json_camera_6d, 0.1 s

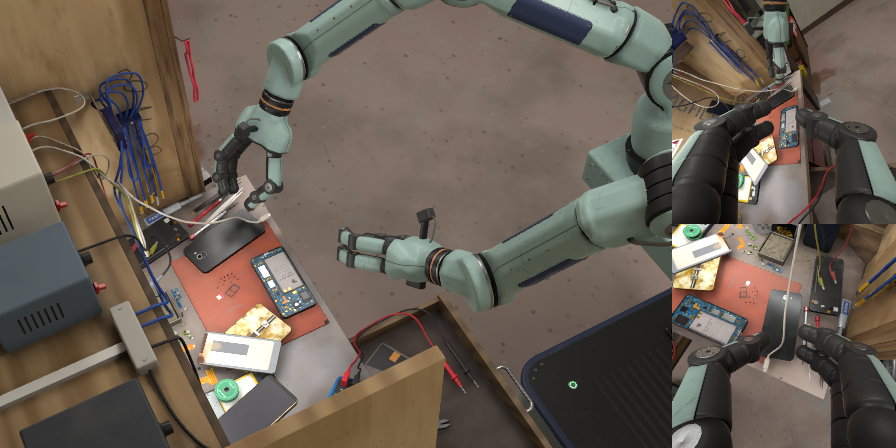R -180 -60 1998, -37 84 39, -74 -52 42, 34, tips 0 -29 177, 15 28 178, -15 28 178. L 40 30 1804, -67 -20 71, 74 -7 67, 30, tips 0 27 177, 15 -25 178, -15 -25 178. Camera 1650, -3 -60 -80
{"right": {"position": [-0.180, -0.060, 1.998], "rotation": [-0.554, 0.131, -0.822, -0.744, -0.521, 0.418], "gripper": 0.034, "thumb": [0.000, -0.029, 0.177], "index": [0.015, 0.028, 0.178], "middle": [-0.015, 0.028, 0.178]}, "left": {"position": [0.040, 0.030, 1.804], "rotation": [0.080, -0.978, -0.194, 0.735, -0.074, 0.674], "gripper": 0.030, "thumb": [0.000, 0.027, 0.177], "index": [0.015, -0.025, 0.178], "middle": [-0.015, -0.025, 0.178]}}

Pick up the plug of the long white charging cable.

{"right": {"position": [-0.187, -0.043, 2.004], "rotation": [-0.557, 0.139, -0.819, -0.744, -0.522, 0.417], "gripper": 0.031, "thumb": [0.000, -0.028, 0.177], "index": [0.015, 0.027, 0.178], "middle": [-0.015, 0.027, 0.178]}, "left": {"position": [0.040, 0.031, 1.804], "rotation": [0.079, -0.978, -0.195, 0.735, -0.075, 0.674], "gripper": 0.030, "thumb": [0.000, 0.027, 0.177], "index": [0.015, -0.025, 0.178], "middle": [-0.015, -0.025, 0.178]}}
